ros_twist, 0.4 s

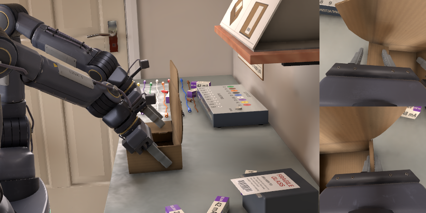R 507 -112 27, 65 -2 -76, -1 -100 1, 9. L 512 87 76, 67 0 -74, 0 -100 0, 56. Base. Camera 402 -1260 483, 8 96 -26, 99 -10 -5

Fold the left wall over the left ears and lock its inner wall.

right_twist: {linear: {x: 0.000, y: -0.001, z: 0.000}, angular: {x: 0.00, y: 0.00, z: 0.00}}
right_gripper: {position: 0.000}
left_twist: {linear: {x: 0.000, y: 0.031, z: -0.082}, angular: {x: 0.00, y: 0.00, z: 0.00}}
left_gripper: {position: 0.056}
cmd_vel: {linear: {x: 0.000, y: 0.000}, angular: {z: 0.000}}
